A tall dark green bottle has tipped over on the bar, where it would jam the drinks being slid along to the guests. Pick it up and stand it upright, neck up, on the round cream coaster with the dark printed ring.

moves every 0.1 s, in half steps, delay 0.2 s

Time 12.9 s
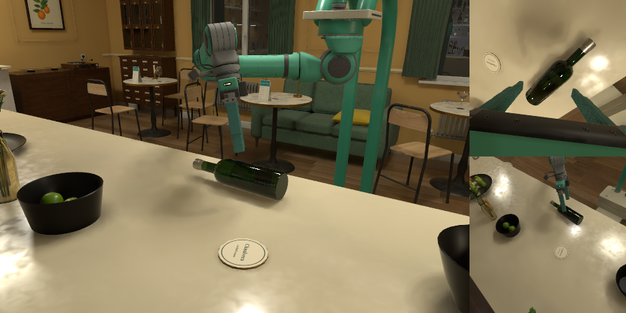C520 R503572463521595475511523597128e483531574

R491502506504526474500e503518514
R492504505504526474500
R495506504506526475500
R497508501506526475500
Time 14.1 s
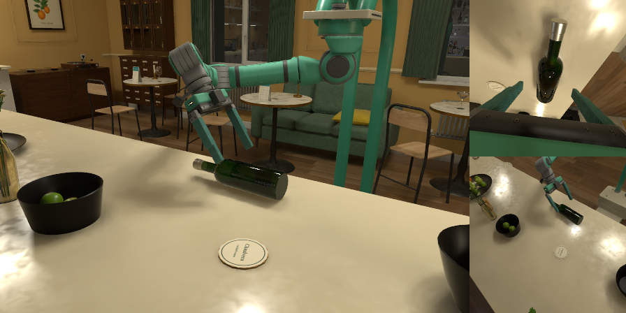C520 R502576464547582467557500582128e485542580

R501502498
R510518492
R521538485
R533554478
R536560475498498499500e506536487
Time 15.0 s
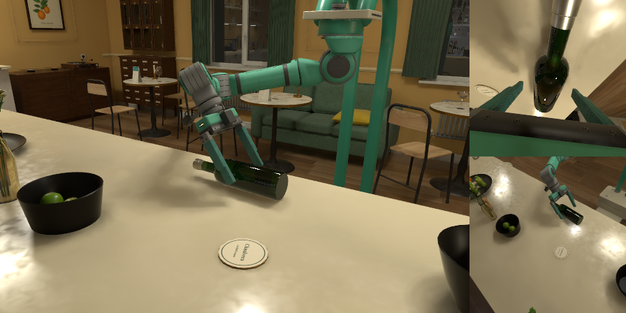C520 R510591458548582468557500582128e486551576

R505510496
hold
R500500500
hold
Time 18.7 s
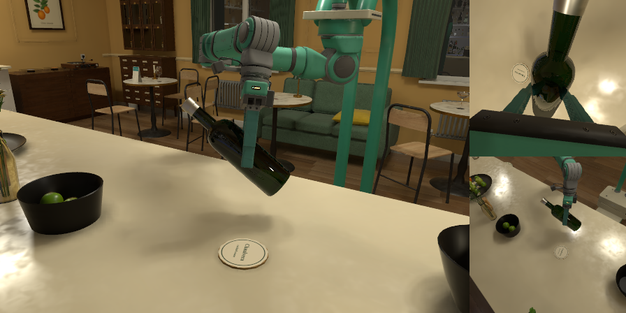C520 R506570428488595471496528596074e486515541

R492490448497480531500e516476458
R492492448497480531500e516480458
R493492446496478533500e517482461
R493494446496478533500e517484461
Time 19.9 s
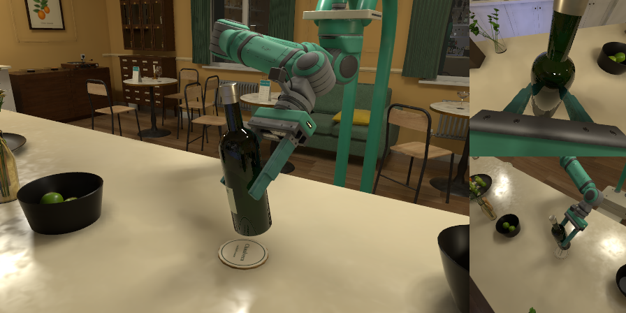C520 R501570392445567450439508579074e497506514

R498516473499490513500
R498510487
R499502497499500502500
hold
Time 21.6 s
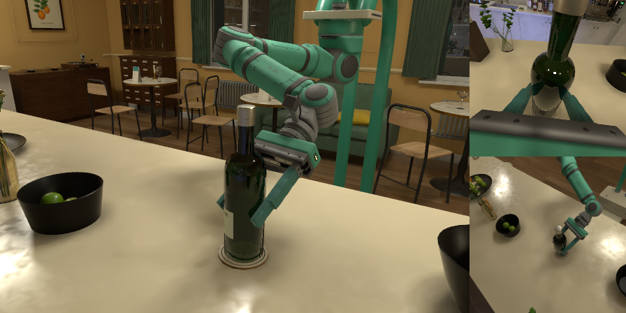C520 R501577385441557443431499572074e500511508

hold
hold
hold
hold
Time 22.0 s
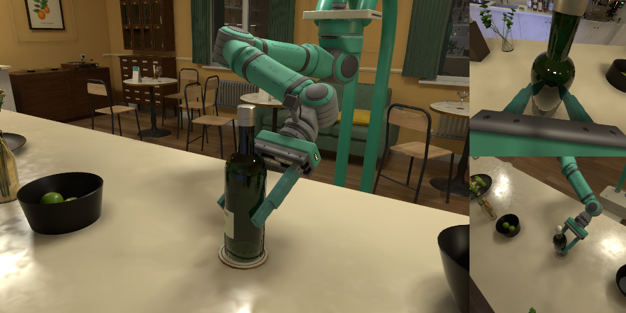C520 R501577385441557443431499572074e500511508

hold
hold
R497500501500500500535
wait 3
R507496507500500500519
R518486516
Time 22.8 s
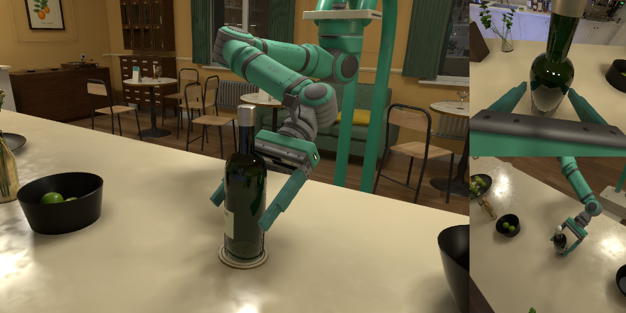C520 R501577385441557443431499572109e500511508

R530470528
R543454541
R552444549
R555440552
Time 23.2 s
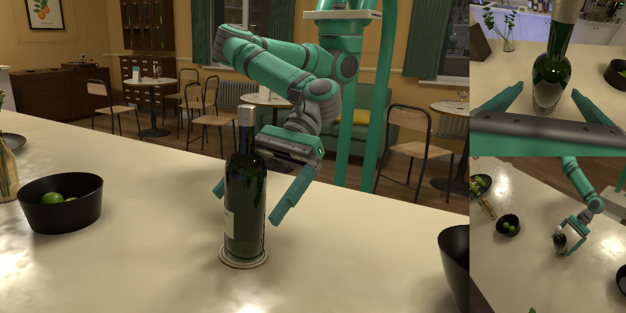C520 R505572389441557443431500572128e499507511

R556438551e507446516
R551434550
R545438544e506462513
R534452533e497496508
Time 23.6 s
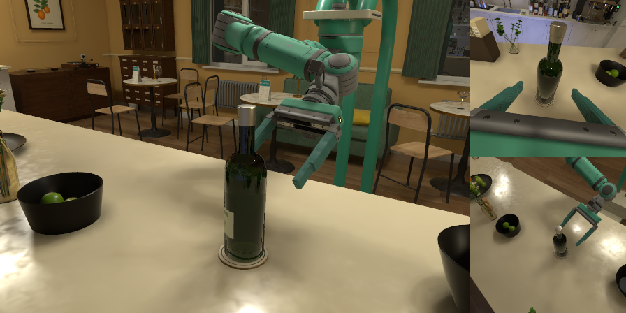C520 R516561399441557443430500572128e499499514

R522470518e494514501
R507488507
hold
R500500500
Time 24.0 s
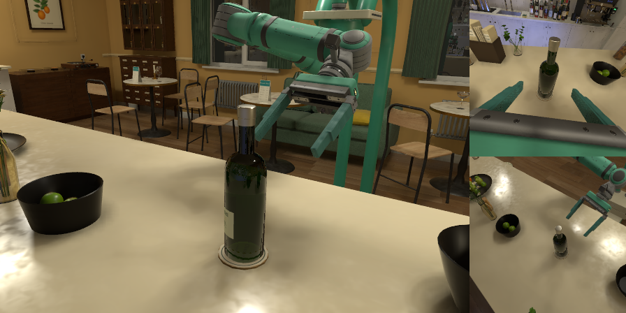C520 R523550406441557443431500572128e499496516

hold
hold
hold
hold
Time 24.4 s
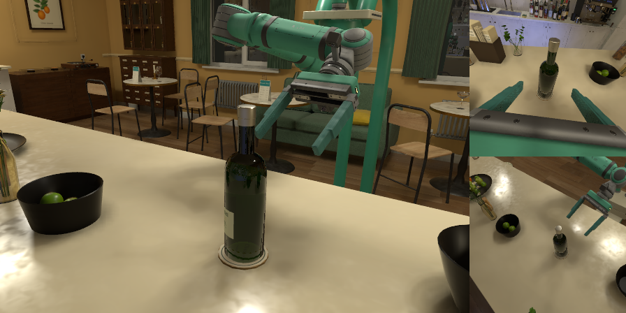C520 R523550406441557443431500572128e499496516

hold
hold
hold
hold
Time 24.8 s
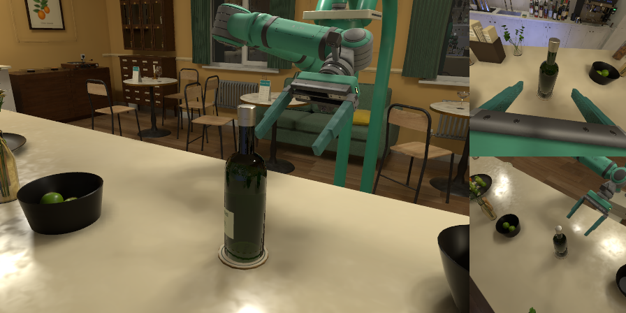C520 R523550406441557443431500572128e499496516

hold
hold
hold
hold
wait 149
done
